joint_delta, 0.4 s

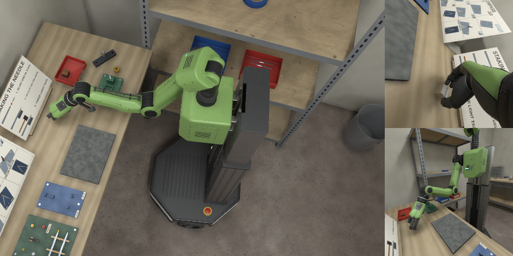R joints 28 -10 83 -69 -50, 651 -73 35, 28 -30 -91, 73 68 0, 35, tips 15 21 125, 24 71 126, 7 71 126, -10 40 66. Torso joints 679. Base. Camera 130 606 1774, -3 -36 -93, -99 -9 7

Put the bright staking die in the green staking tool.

R495501493512497476t500508499i500492499m500492499r500500500 B500500500
